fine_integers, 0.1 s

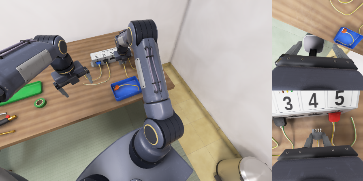R 606 -407 859, 20 -6 -98, -31 -95 0, 31. L 444 -54 1052, 0 0 -100, 0 -100 0, 110. Base. Head -40 57. Camera 27 -47 1530, 41 -35 -84, -65 -76 0
60623,-40680,85950,30547,-4897,3267,3138,44366,-5440,105219,-31394,-2,42,11000,0,0,0,-7014,9987

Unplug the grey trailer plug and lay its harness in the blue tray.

60561,-40637,86745,30471,-5017,3357,1537,44311,-5433,105251,-31400,0,12,11000,-6,3,-2,-7019,9983
